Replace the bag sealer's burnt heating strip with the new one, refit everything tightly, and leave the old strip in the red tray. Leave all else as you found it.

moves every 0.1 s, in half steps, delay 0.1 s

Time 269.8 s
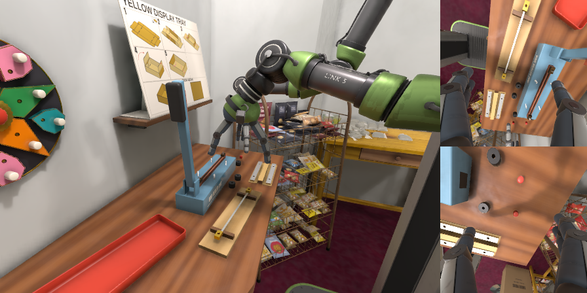C520 R528575468500600500493500600126t500425646i512574646m488574646e600503442 L515551381500600500402500522126t500575645i512426646m488426647e594507317

Rt500512500i500488500m500488500 L498502507i500505500m500505500
Rt500511500i500488500m500488500 L493506512501502502500t500495500i500505500m500505500
Rt500510500i500489500m500489500 L491508517t500495500i500505500m500505500
Rt500511500i500489500m500489500 L487510520501502504500t500495500i500505500m500505500
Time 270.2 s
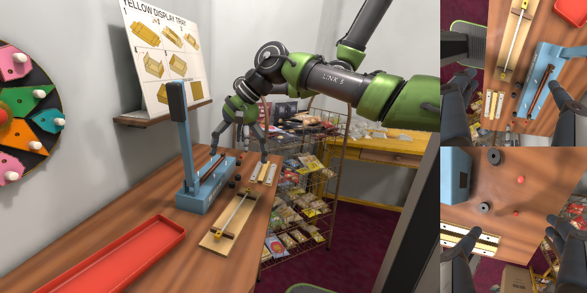C520 R528575468500600500493500600106t500437646i512561647m488561647e600503442 L514552382499600500403499522119t500568645i512432647m488432647e593507318

Rt500510500i500488500m500489500 L487510525501504504500t500495500i500505500m500504500
Rt500510500i500489500m500489500 L483512528t500495500i500504500m500504500
Rt500510498i500488495m500488495 L482514532501504502500t500495500i500504500m500504500
Rt500510495i500488491m500488492 L479516535501504502500t500495500i500504500m500504500
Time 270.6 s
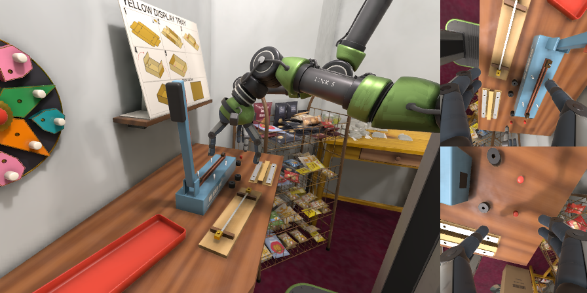C520 R528575468500600500493500600081t500449646i512547647m488548647e600503442 L511554387498600500403498524106t500562646i512438647m488438647e590507320

Rt500511490i500487485m500487486 L480518537501504504500t500495500i500504500m500504500
Rt500513485i500489488m500489488 L478518538503504503500t500495500i500505500m500504500
Rt500512488i500490492m500490491 L478518538503504503500t500495500i500505500m500504500
Rt500511492i500490497m500490496 L476518540504506505500t500495500i500505500m500504500
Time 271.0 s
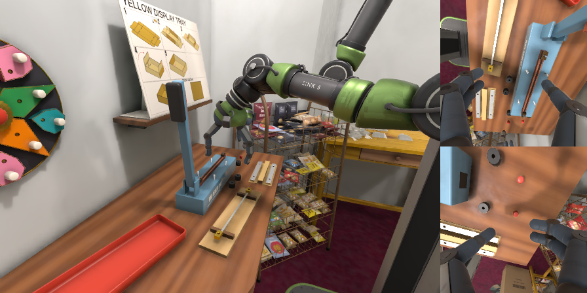C520 R528575468500600500493500600049t500465634i512531632m488531633e600503442 L507557393496600501404496526096t500556646i512443647m488443647e586507325

Rt500510497i500489499m500490499 L476518538502506506500t500495500i500505500m500504500
Rt500511499i500488500m500488500 L476518538502504508500t500495500i500505500m500505500
Rt500512500i500495500m500495500 L476518538502504508500t500495500i500505500m500505500
Rt500505500i500495500m500495500 L478518538502504508500t500495500i500505500m500505500
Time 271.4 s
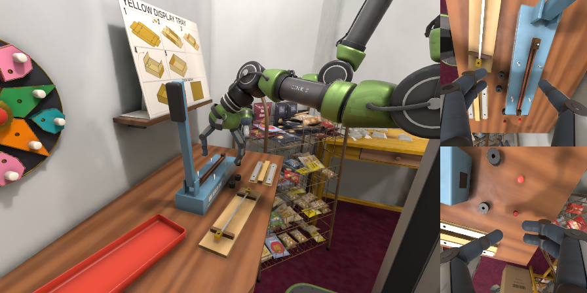C520 R528575468500600500493500600025t500477629i512519631m488520631e600503442 L503560400493600502405493529085t500550646i512449647m488447647e582507329

Rt500505500i500497500m500496500 L478518538502504506500t500495500i500505500m500505500
Rt500501499i500497499m500497499 L482520537502504506500t500495498i500505500m500505500
Rt500501500i500499500m500499500 L482520532501504504500t500495496i500505498m500505500
Rt500501500i500499500m500499500 L488522529t500495493i500505496m500505498
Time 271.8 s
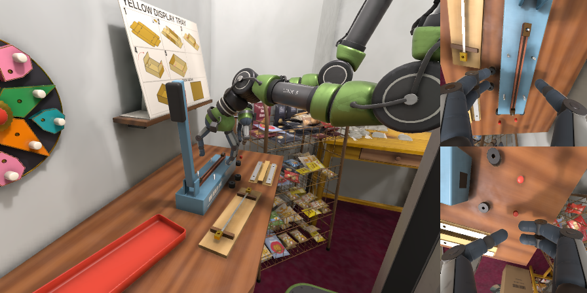C520 R528575468500600500493500600016t500483629i512515630m488516630e600503442 L499564407490599503406489531073t500544645i512455647m488453647e578507334

Rt500500501 L490520524500504500500t500495493i500506493m500505496
Rt500501500m500499500 L494520521t500496493i500505493m500506493
Rt500501500 L496518516t500495493i500504493m500505493
L500516513499502498500t500495493i500504493m500504493
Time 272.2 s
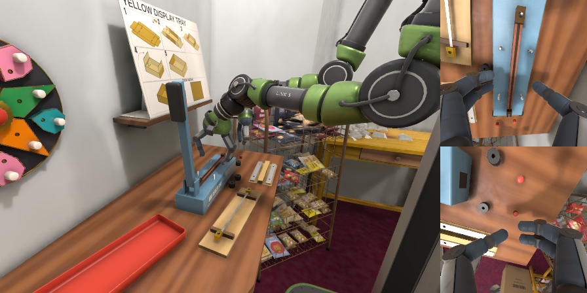C520 R528575468500600500493500600015t500483629i512515630m488515630e600503442 L497568411490599503406489533059t500538636i512462639m488461642e575506338

L500512508t500495494i500504493m500504493
L501508504t500495496i500505494m500504493
Lt500496498i500505496m500505494
Lt500496500i500505499m500505497
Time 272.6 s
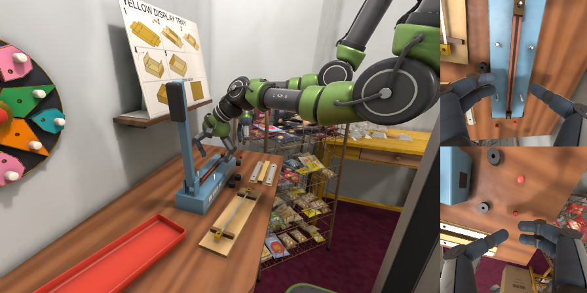C520 R528575468500600500493500600014t500484629i512515630m488515630e600503442 L497570413491600503406490534047t500532630i512468631m488466633e574505339

L502498499t500495500i500505500m500505499
Lt500495500i500505500
Lt500495500i500505500m500505500
Lt500495500i500505500m500505500
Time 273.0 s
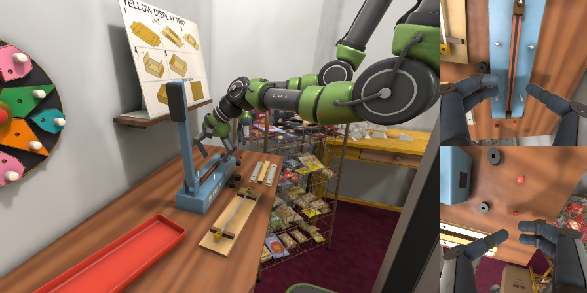C520 R528575468500600500493500600014t500484629i512515630m488515630e600503442 L497570413491600503407490534037t500527630i512473631m488471631e574505340

Lt500495500i500505500m500505500
Lt500495500i500505500m500505500
Lt500495500i500505500m500505500
Lt500495500i500505500m500505500
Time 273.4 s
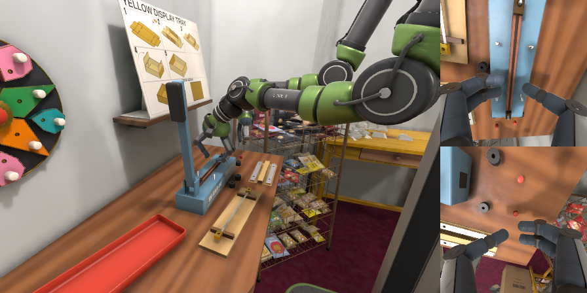C520 R528575468500600500493500600014t500484629i512515630m488515630e600503442 L497570413491600503407490534025t500521629i512479631m488477631e574505340

Lt500495500i500505500m500505500
Lt500495500i500505500m500505500
Lt500495500i500505500m500505500
Lt500495500i500505500m500505500
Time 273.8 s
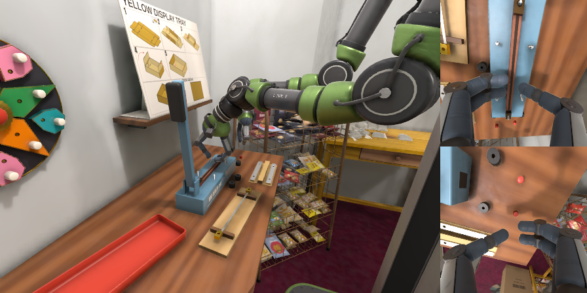C520 R528575468500600500493500600014t500484629i512515630m488515630e600503442 L497570413491600503407490534014t500515629i512485631m488483631e574505340

Li500505500m500505500
Lm500505500
L501500498t500497499i500502499m500503499
L503510497t500499500i500501500m500503500
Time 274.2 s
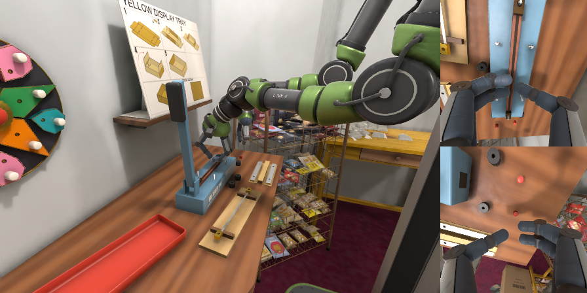C520 R528575468500600500493500600014t500484629i512515630m488515630e600503442 L497570413491600503407490534004t500511629i512490631m488488631e574505340

L505520494500502500500
L507526494t500501500m500501500
L505524494t500501500
L503520497
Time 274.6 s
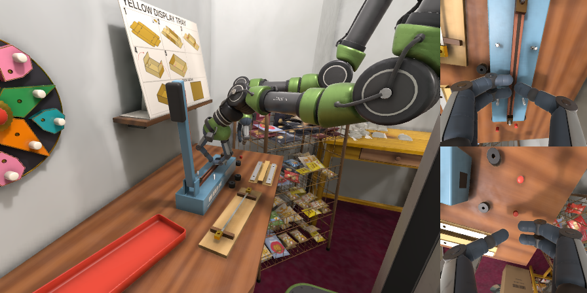C520 R528575468500600500493500600014t500484629i512515630m488515630e600503442 L497573413491600503407490535002t500510629i512490631m488490631e574505339

L502516499
L502508499
hold
hold
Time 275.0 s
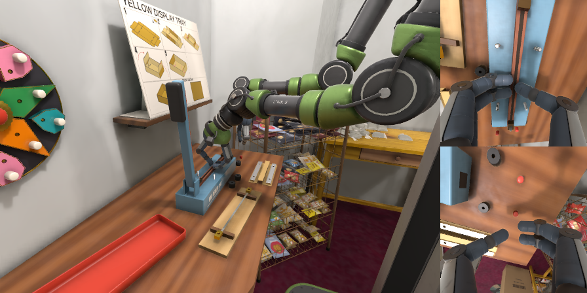C520 R528575468500600500493500600014t500484629i512515630m488515630e600503442 L497576413491600503407490535003t500511629i512490631m488490631e574505340

L501500498
L501502498
L501506498
L501502498
hold
L502498499
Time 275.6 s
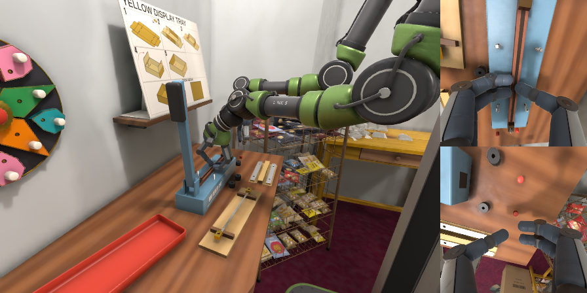C520 R528575468500600500493500600014t500484629i512515630m488515630e600503442 L498577413491600503407490535003t500511629i512490631m488490631e574505340

hold
L502500499
hold
L501500498
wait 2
Lt500495500i500505500m500505500
hold
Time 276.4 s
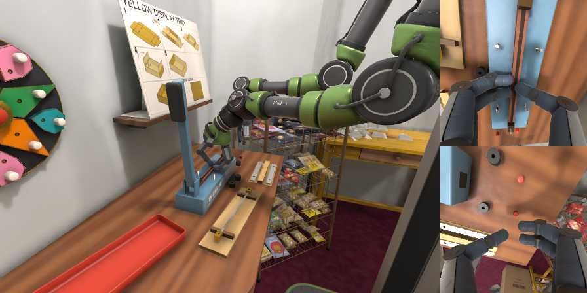C520 R528575468500600500493500600014t500484629i512515630m488515630e600503442 L498577413491600503407490535003t500511629i512490631m488490631e574505340

L502500499i500505500m500505500
Lt500499499i500502499m500501499
Lt500497498i500501499m500501499
hold
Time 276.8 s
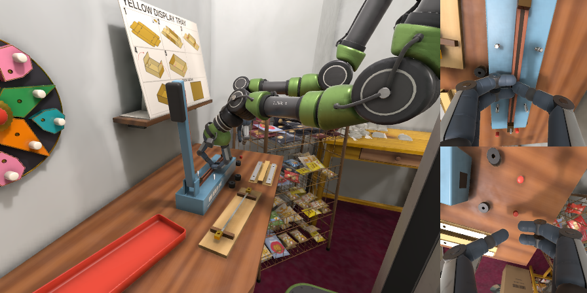C520 R528575468500600500493500600014t500484629i512515630m488515630e600503442 L497577413491600503407490535000t500507629i512495630m488495630e574505340

Lt500496498i500502499m500502499
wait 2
L503498497
L503496497
L503492497
L503490497
L503488497
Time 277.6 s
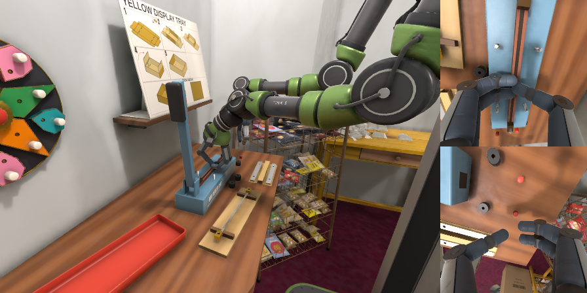C520 R528575468500600500493500600014t500484629i512515630m488515630e600503442 L497577413491600503407490535000t500505629i512496630m488496630e574505340

L501488498t500499500m500501500
hold
hold
hold
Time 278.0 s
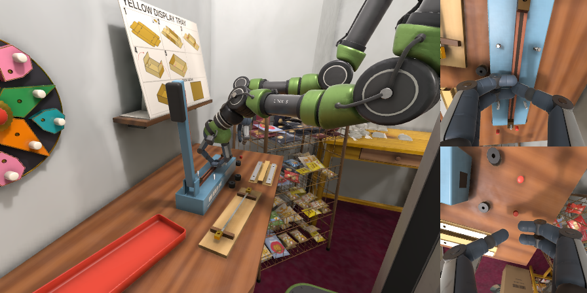C520 R528575468500600500493500600014t500484629i512515630m488515630e600503442 L498575413491600503407490535000t500506629i512496630m488496630e574505339

L502498499i500501500
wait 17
L502500499t500499499i500500499m500501500
L500502500t500502500i500498500m500498500
L500504500t500504500i500495500m500495500
L500504500t500505500
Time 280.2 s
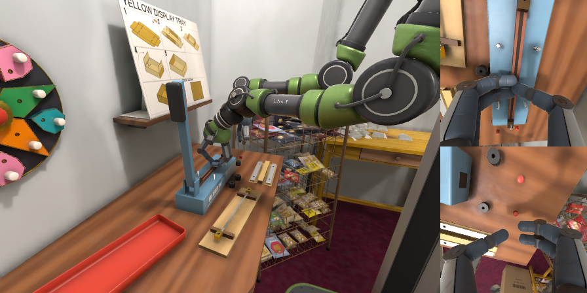C520 R528575468500600500493500600014t500484629i512515630m488515630e600503442 L498575413491600503407490535000t500506629i512495630m488496630e574505340

L501504498
hold
hold
hold
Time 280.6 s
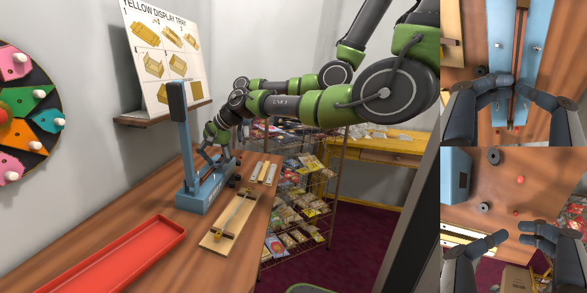C520 R528575468500600500493500600014t500484629i512515630m488515630e600503442 L497576413491600503407490535002t500511629i512491630m488491630e574505340

hold
L502502499
L504506499
hold
L501500498
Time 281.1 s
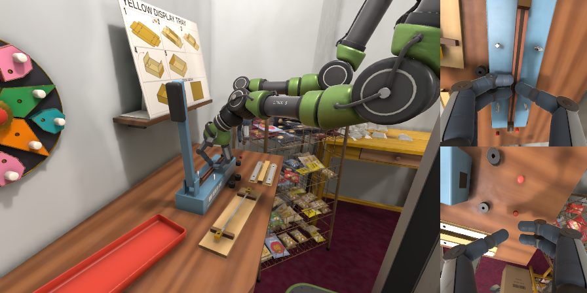C520 R528575468500600500493500600014t500484629i512515630m488515630e600503442 L498577413491600503407490535003t500511629i512491630m488491630e574505340

hold
L501498498
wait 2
L502500499
L502502499
hold
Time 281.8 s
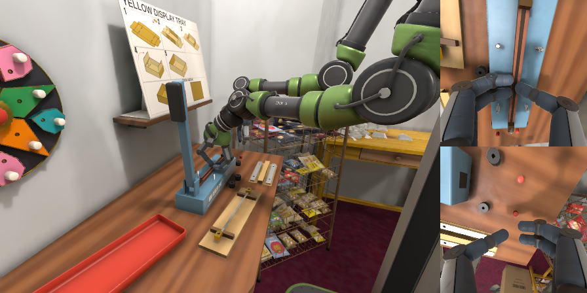C520 R528575468500600500493500600014t500484629i512515630m488515630e600503442 L498577413491600503407490535003t500511629i512491630m488491630e574505340

L499502498
hold
L501500498
Lt500500501
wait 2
Lt500496500i500505500m500505500
Lt500495500
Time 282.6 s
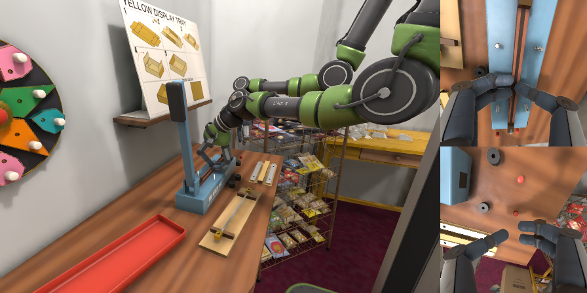C520 R528575468500600500493500600014t500484629i512515630m488515630e600503442 L498577413491600503407490535002t500510629i512491630m488491630e574505340

hold
Lt500499499i500501499m500501499
L501502498t500497498i500502498m500501498
hold
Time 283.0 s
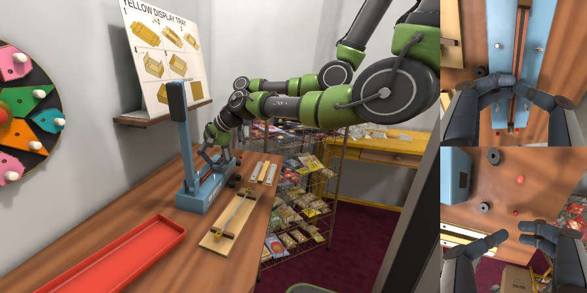C520 R528575468500600500493500600014t500484629i512515630m488515630e600503442 L498577413491600503407490535000t500507629i512494631m488495630e574505340

Lm500502499
hold
L501498498i500503499
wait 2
L501494498
L501492498
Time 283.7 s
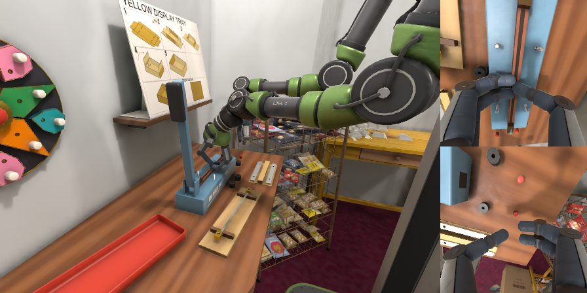C520 R528575468500600500493500600014t500484629i512515630m488515630e600503442 L498577413491600503407490535000t500507629i512494630m488496629e574505340

L502488499
L504488499m500501500
Lt500498499
L501494498
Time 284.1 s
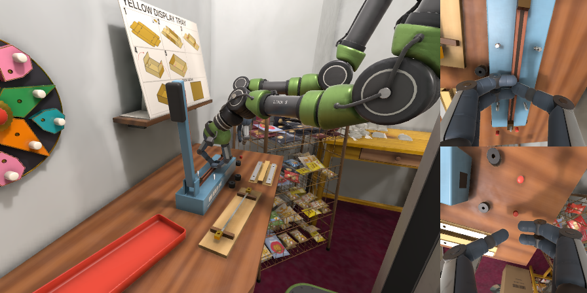C520 R528575468500600500493500600014t500484629i512515630m488515630e600503442 L498576413491600503407490535000t500506628i512496630m488496629e574505340

hold
Lt500498499
Lt500499500
hold
L502500499t500499500i500499500m500500501
L502504499503500503500t500502500i500498500m500498500
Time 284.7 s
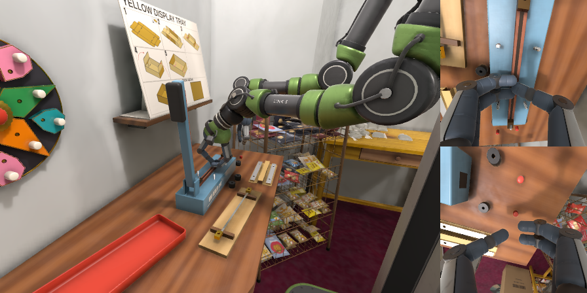C520 R528575468500600500493500600014t500484629i512515630m488515630e600503442 L498575413491600503407490535000t500506629i512496630m488496630e574505339

L504506499t500504501i500496501m500496501
L503506497t500505501i500496501m500495501
L501504498501500502500m500496501
Li500498500m500498500
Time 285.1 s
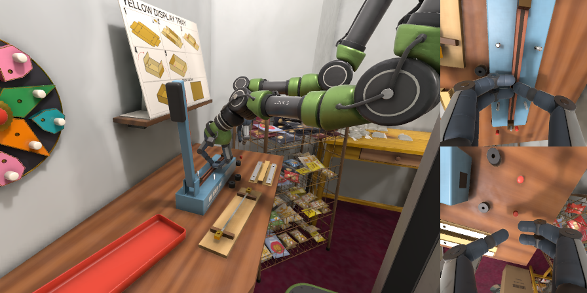C520 R528575468500600500493500600014t500484629i512515630m488515630e600503442 L498576413489599504407489535000t500509629i512493630m488493631e574505339

hold
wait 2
L501502498
L501506498
L501508498
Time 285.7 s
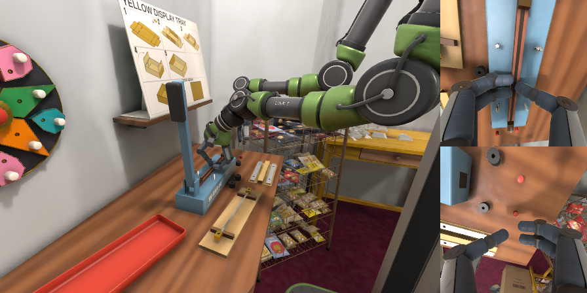C520 R528575468500600500493500600014t500484629i512515630m488515630e600503442 L498577413489599504407488535003t500511630i512491631m488491631e574505339

L502508499
L504504499
hold
hold
hold
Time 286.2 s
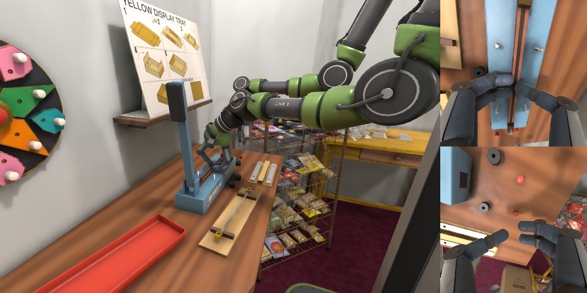C520 R528575468500600500493500600014t500484629i512515630m488515630e600503442 L498577413489599504407488535002t500510629i512491630m488491630e574505339

L503506497t500496500i500505500m500505500
L503508497
Lt500496500
Lt500500501i500501500m500501500
Lt500498499i500502499m500502499
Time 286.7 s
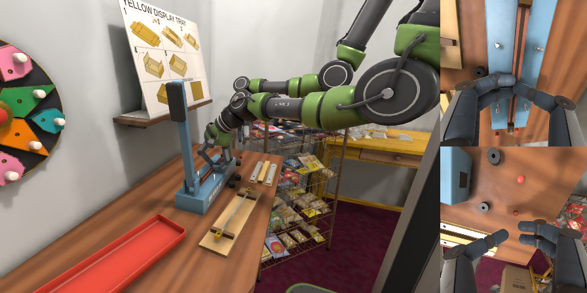C520 R528575468500600500493500600014t500484629i512515630m488515630e600503442 L498577413488599504407488535000t500508629i512494630m488495631e574505339

hold
Lt500497499
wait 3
L501506498
hold
L501504498
hold
hold
L503502497
hold
L501500498
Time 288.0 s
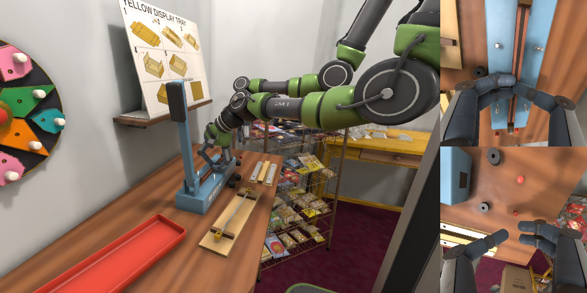C520 R528575468500600500493500600014t500484629i512515630m488515630e600503442 L498577413489599504407488535000t500507629i512494630m488494630e574505339

hold
L503496497
L503492497
L501490498
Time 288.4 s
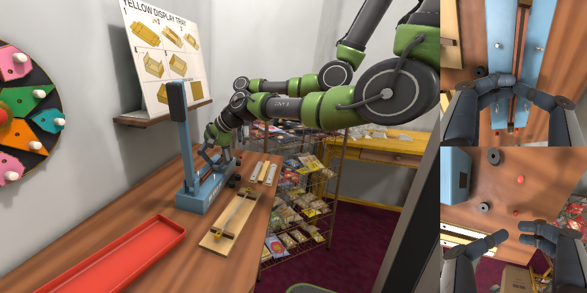C520 R528575468500600500493500600014t500484629i512515630m488515630e600503442 L498577413489599504407488535000t500507629i512494630m488494630e574505339

L501488498i500502499m500502499
hold
Lt500496498
hold
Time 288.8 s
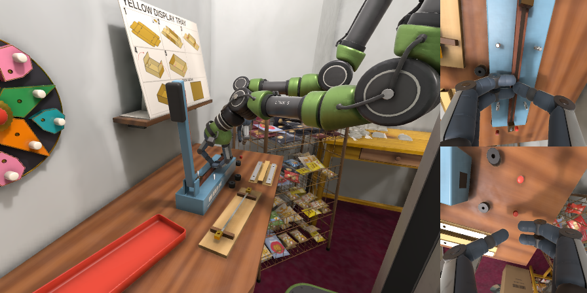C520 R528575468500600500493500600014t500484629i512515630m488515630e600503442 L498576413489599504407488535000t500508629i512495630m488495630e574506339

hold
L501494498
L501492498
L501488498
L501486498
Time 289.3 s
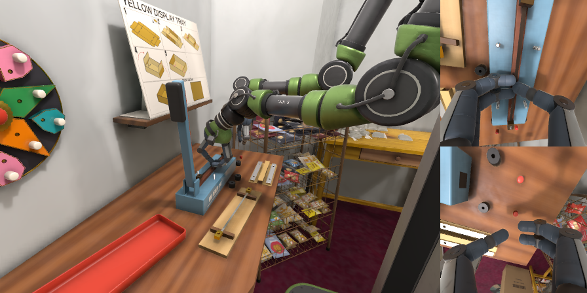C520 R528575468500600500493500600014t500484629i512515630m488515630e600503442 L498575413489599504407488535000t500507630i512494630m488496630e575506339

L501484498
L501484498
L501484498i500503499m500502499
L501484498
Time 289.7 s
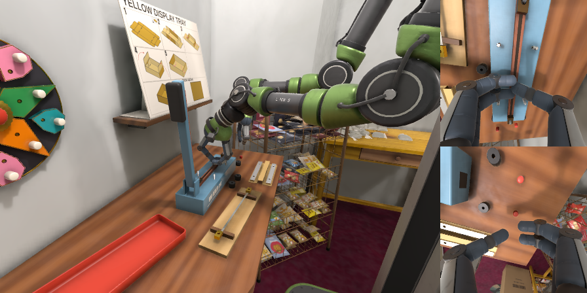C520 R528575468500600500493500600014t500484629i512515630m488515630e600503442 L498573413489599504407488535000t500505628i512495630m488496630e575506338

hold
L502494499
hold
hold
R492496488500518500500t500496500i500504500m500504500 L499496498508500506500t500499499i500501500m500501500
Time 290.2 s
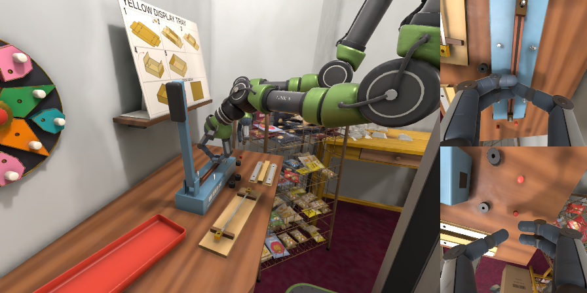C520 R528575468500600500493500600014t500484629i512515630m488515630e600503442 L498571413489599504407488535000t500505628i512496630m488496630e575506338

R482492474500538500500 L498496499516500512500t500503500i500497500m500497500
R468486455499564498500t500497500m500503500 L498506499516500512500t500507501i500493501m500493501
R460482443500582500500 L501518498513500509500t500507501i500492501m500492501
R453480435500596500500 L501516498
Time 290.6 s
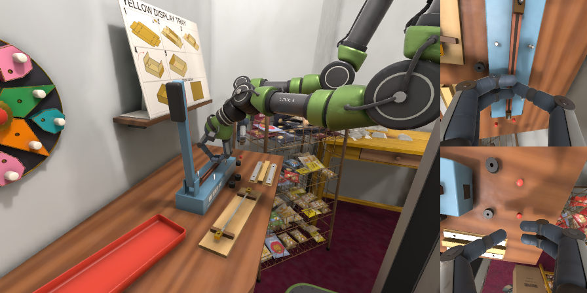C520 R525574465500600500511500599020t500481629i512518631m488518630e602504441 L497571413484598510408482534000t500508629i512494630m488494630e577506335

R450480431500602500500 L501510498i500496500
R448480430500604500500 Lt500501500m500498500
R447484428501604502500
R450488429501602502500
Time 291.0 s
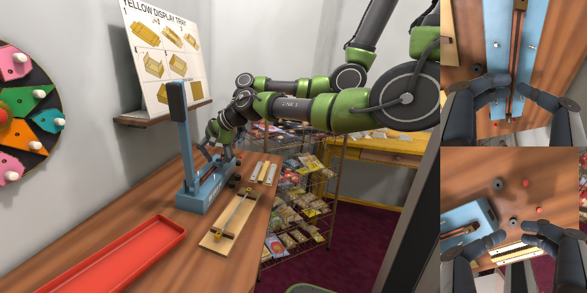C520 R517571454502600500564499577021t500480629i512519631m488518630e607506435 L497573413483598513408479533008t500513630i512488631m488488631e578506335

R452494431501596502500
R460500443501580502500
R470504455501560502500
R483504472500536500500
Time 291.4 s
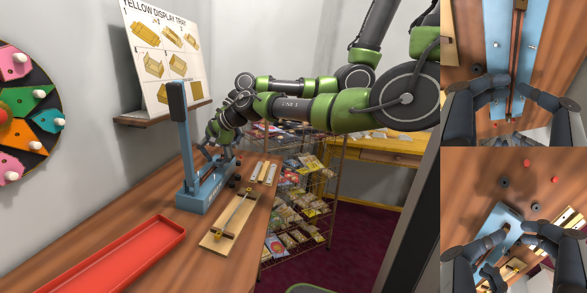C520 R508570442502600500595498530021t500480629i512519631m488518630e609506431 L497573413483598513408479533009t500513630i512487631m488487631e578506335

hold
R499500496500506500500
hold
hold
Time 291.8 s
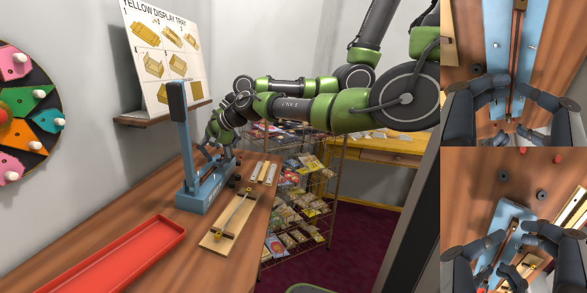C520 R506570439502600500599498515021t500480629i512519631m488518630e608506430 L497573413483598513408479533009t500513630i512487631m488487631e578506335

hold
R502508499
R502518501
R502526501
